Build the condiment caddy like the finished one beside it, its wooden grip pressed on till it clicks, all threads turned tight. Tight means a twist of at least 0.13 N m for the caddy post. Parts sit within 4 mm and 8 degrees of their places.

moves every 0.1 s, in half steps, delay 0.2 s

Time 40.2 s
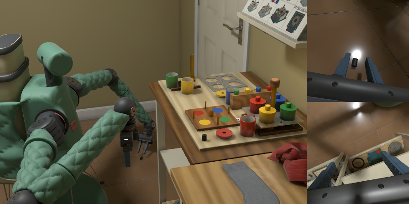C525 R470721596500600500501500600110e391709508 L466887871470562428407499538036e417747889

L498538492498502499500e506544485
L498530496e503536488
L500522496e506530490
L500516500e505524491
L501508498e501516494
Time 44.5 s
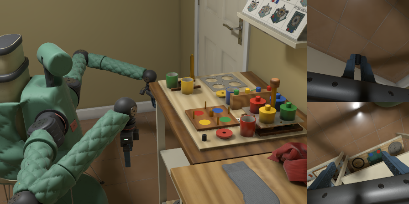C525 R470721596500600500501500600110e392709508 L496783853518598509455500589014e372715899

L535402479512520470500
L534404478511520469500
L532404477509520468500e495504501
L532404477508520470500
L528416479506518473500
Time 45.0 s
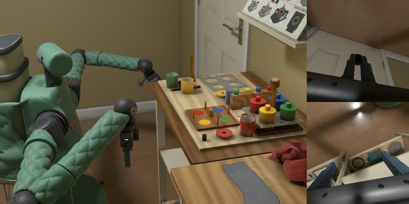C525 R470721596500600500501500600110e392709508 L505758847545588514472500596014e369715898

L521438484503514479500
L509464492
L504484498500502496500
hold
hold
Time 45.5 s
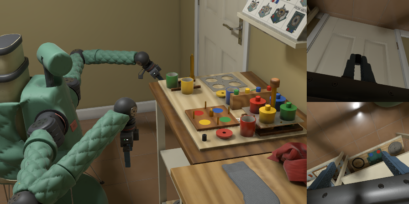C525 R470721596500600500501500600110e392709508 L511743843561579511483500599014e368715898

hold
L498498499
hold
L497500498
hold
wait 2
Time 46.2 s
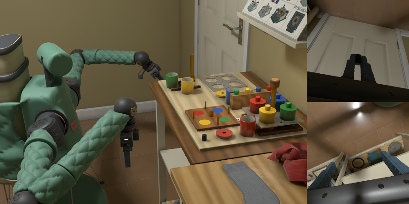C525 R470721596500600500501500600110e392709508 L511743843561578511483500599014e368715898

R498496499e500494500 L500494500
R498492499e500490500 L500490500
R498484499e502482501 L498484499e506492501
R498480499e503478499 L498480499e506486501
R500472500e503472499 L498472499e504474500
R498466499e503466499 L498466499e504466500
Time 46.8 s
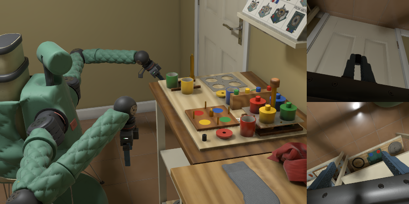C525 R470718596500600500501500600110e392706508 L511740843561578511483500599014e368713898

R498460499e503462502 L498460499e504462500
R498454499e504456500 L500452500e506456501
R498448499e506452501 L498448499e506454501
R497444501e506450501 L498442499e506452501
R497442501e506448501 L498442499e506452501
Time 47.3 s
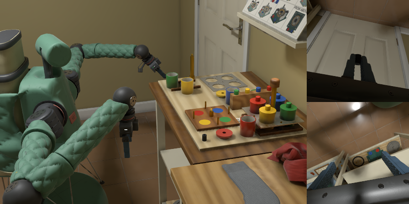C525 R470708596500600500501500600110e392696508 L511729843561578510483500599014e368702898

R498450499e504452500 L497448501e506454501
R500450500e504452500 L500448500e504454500
R498454499e504454500 L500452500e504454500
R498452499e504454500 L498452499e506454501
R498452499e504454500 L498450499e504454500
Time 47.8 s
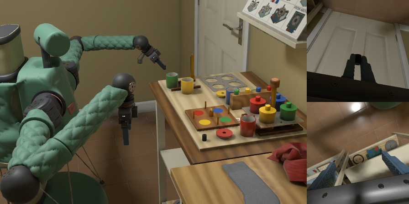C525 R470694596500600500501500600110e392683508 L511716843561578510483500599014e368690898

R498450499e504452500 L498450499e504452500
R498454499e503454499 L498452499e504454500
R498452499e504452500 L498450499e506454501
R498450499e504452500 L498448499e506454501
R498454499e503452499 L498452499e504452500
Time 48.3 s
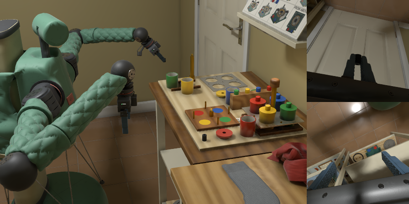C525 R470682596500600500501500600110e392671508 L511703843561578511483500599014e368677898

R498454499e504452500 L498452499e504452500
R498452499e504452500 L498452499e506454501
R498448499e504452500 L497448501e506452501
R497452501e504452500 L497452501e506452501
R497452501e504452500 L498450499e506452501
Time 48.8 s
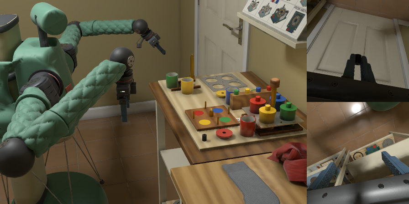C525 R470671596500600500501500600110e392661508 L511692843561578511483500599014e368668898

R498452499e504452500 L498450499e507454500
R498450499e504452500 L498450499e507454500
R498452499e504454500 L498450499e507454500
R498452499e504454500 L498450499e507454500
R498452499e504454500 L498452499e507454500
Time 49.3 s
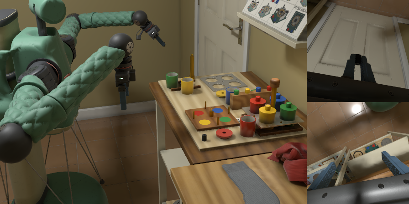C525 R470657596500600500501500600110e392646508 L511678843561578511483500599014e368653898

R498452499e504454500 L498452499e507454500
R498458499e504456500 L498456499e506456501
R497454498e504454500 L498452499e506456501
R497452498e504452500 L497450501e507454500
R497452501e504454500 L497452501e507454500
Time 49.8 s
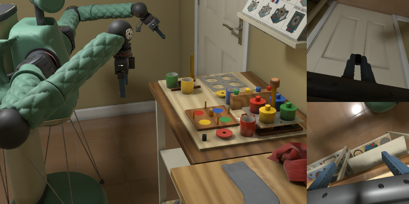C525 R470645596500600500501500600110e392634508 L511667843561578510483500599014e368641898

R497454501e506454501 L498454499e507456500
R498454499e506456501 L498454499e509456501
R498454499e504456500 L498452499e507456500
R498456499e504456500 L498454499e507456500
R498458499e504458500 L498456499e507458500
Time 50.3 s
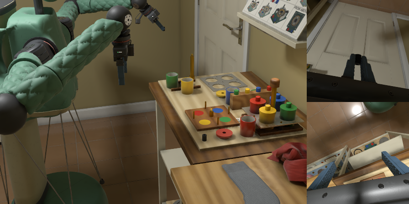C525 R470633596500600500501500600110e392622508 L511655843561578511483500599014e368629898

R498458499e504460500 L498458499e507460500
R498462499e504464500 L498462499e507466500
R498468499e504468500 L498466499e508470502
R498474499e503470499 L498472499e506470501
R496482500e500474500 L498480499e504472500
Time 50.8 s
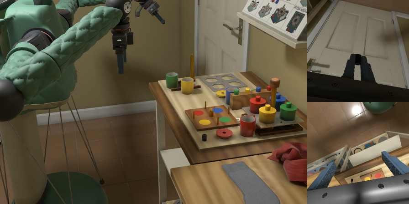C525 R470624596500600500501500600110e392614508 L511646843561578511483500599014e368620898

R496488500e502482501 L497486501e504482500
R498494499
hold
L498496499
hold
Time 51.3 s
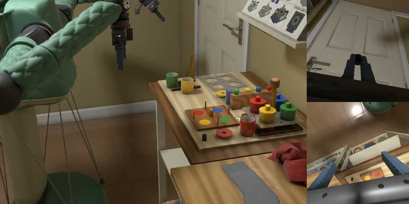C525 R470621596500600500501500600110e391609508 L511643843561578510483500599014e368615898

hold
hold
B501496500
B502489500
B503483501
B504477501
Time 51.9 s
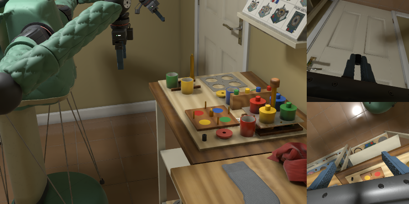C525 R470621596500600500501500600110e391609507 L511643843561578510483500599014e368615898

B505471500
B507465500
B508459501
B509454501
B509450501
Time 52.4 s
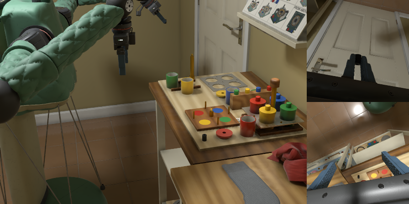C525 R473621579500600500500500600110e395609489 L514643826561578511483500599014e371615880

B510446501
B511442501
B512438501
B512436501
B512432501
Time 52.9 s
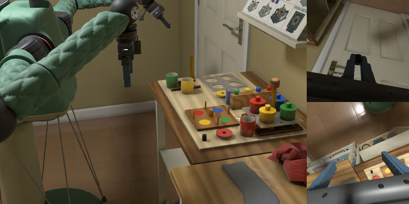C525 R478621553500600500500500600110e400609467 L518643801561578511483500598014e374615858

B512433501
B513430501
B513431501
B513430501
B513430501
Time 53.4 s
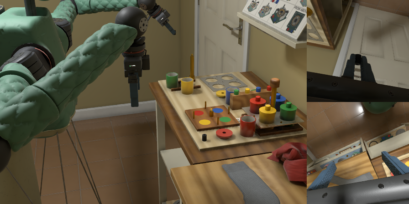C525 R486621514500600500500500600110e409609425 L525643762561578511482500598014e381615815

B513432501
B513434501
B512436502
B511439501
B510443501
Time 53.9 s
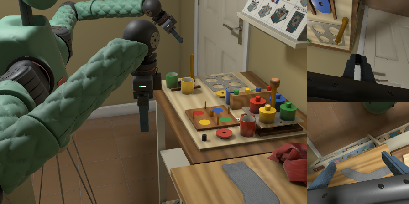C525 R494621479500600500499500600110e417609389 L531643727561578512482500598014e387615780

B510448501
B509451501
B508457501
B507461501
B506467501
